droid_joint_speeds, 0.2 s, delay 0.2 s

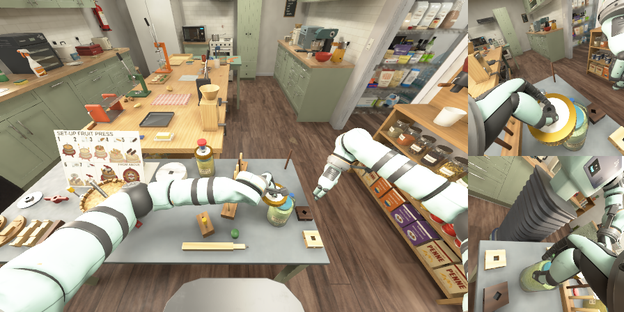R joints 43 63 -39 90 151 -121 -57, 392 -301 222, 0 1 -100, -64 77 0, 15, tips 13 20 104, 13 58 105, 5 37 62. L joints 61 17 -69 103 47 -82 126, 407 -148 224, -5 -52 -85, -100 8 0, 9, tips 13 -24 104, 13 -53 105, 5 -38 52. Torso joints 362. Base. Head 0 42. Camera 91 -3 698, 72 0 -69, 0 -100 0

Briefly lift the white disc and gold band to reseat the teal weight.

[-0.10, 0.11, 0.07, 0.01, -0.02, 0.05, -0.04, 0.81, 0.000, 0.000, 0.000, 0.000, 0.000, 0.000, 0.000, 0.000, 0.000, 0.06, -0.25, -0.02, -0.35, -0.07, 0.12, -0.05, 1.00, 0.000, -0.001, 0.005, 0.000, 0.000, 0.000, 0.000, 0.000, 0.000, 0.003, 0.000, 0.000, 0.00, 0.00, 0.00]
